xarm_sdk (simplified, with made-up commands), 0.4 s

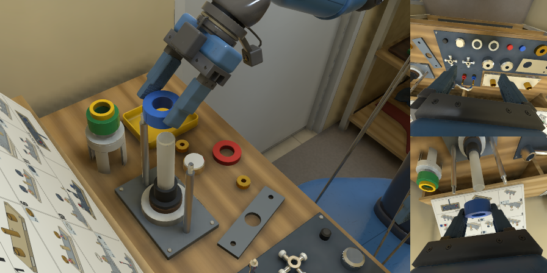R 688 -118 253, 71 7 -70, -10 100 0, 55. L 467 222 184, 28 0 -96, 0 100 0, 94. Base. Camera 916 297 703, -41 -54 -73, -84 54 6
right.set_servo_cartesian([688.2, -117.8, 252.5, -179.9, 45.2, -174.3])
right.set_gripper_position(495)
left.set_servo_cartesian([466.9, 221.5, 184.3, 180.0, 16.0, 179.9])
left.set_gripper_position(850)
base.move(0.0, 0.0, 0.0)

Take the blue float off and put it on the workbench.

right.set_servo_cartesian([697.4, -199.5, 269.7, -180.0, 45.3, -174.3])
right.set_gripper_position(400)
left.set_servo_cartesian([466.9, 221.2, 184.4, 180.0, 16.0, 179.9])
base.move(-0.1, 0.0, 0.0)
